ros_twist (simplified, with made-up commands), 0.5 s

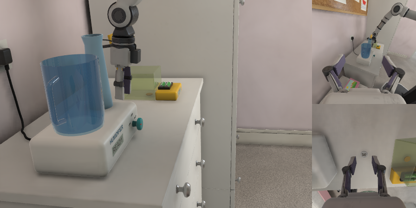R 625 -287 865, 10 0 -99, -5 -100 0, 43. L 519 368 1175, 36 -93 -8, -93 -37 4, 96. Camera 318 572 1143, 23 -92 -33, -97 -22 -6

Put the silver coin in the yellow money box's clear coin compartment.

right_twist: {linear: {x: 0.007, y: -0.001, z: -0.087}, angular: {x: 0.00, y: 0.00, z: 0.00}}
right_gripper: {position: 0.043}
left_twist: {linear: {x: 0.001, y: 0.000, z: 0.000}, angular: {x: 0.00, y: 0.00, z: 0.00}}
left_gripper: {position: 0.096}
